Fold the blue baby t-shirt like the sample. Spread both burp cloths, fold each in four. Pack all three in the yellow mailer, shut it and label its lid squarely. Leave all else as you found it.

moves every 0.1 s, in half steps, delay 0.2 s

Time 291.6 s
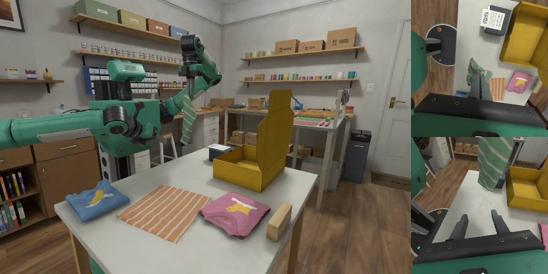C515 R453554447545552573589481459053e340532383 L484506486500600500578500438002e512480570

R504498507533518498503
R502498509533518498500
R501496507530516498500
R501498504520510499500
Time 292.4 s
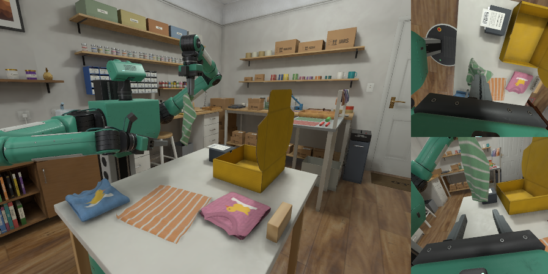C515 R455553449561522576578500437059e332542384 L484506486500600500578500438002e512480570

hold
R501498504 L500498506
hold
hold
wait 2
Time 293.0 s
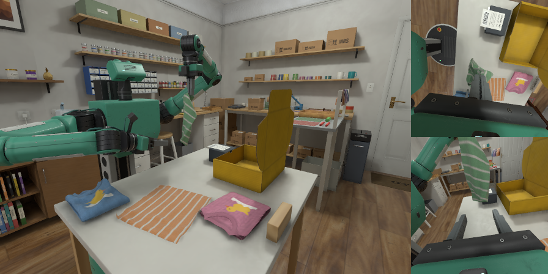C515 R455553449561522576578500437059e332542384 L484506486500600500578500438002e512480570

hold
hold
R503498503500504500500 L501498502500486500500
R505498503502508499497 L503498500500470500500
R507500502502510496500 L503498500500464500500
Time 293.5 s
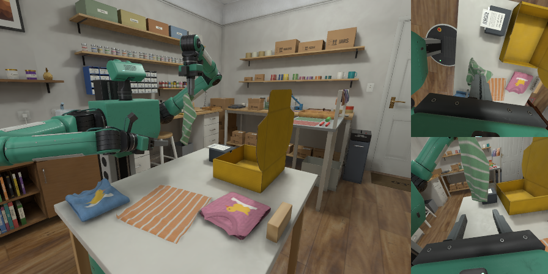C515 R455553449561522576578500437059e332542384 L484506486500600500578500438002e512480570

R507500502502510496500 L503498500500464500500
R508500503503510497500 L504496499500464500500e489486502
R511502504503512497500 L504496499500464500500
R513502502502512499500 L504496499500464500500
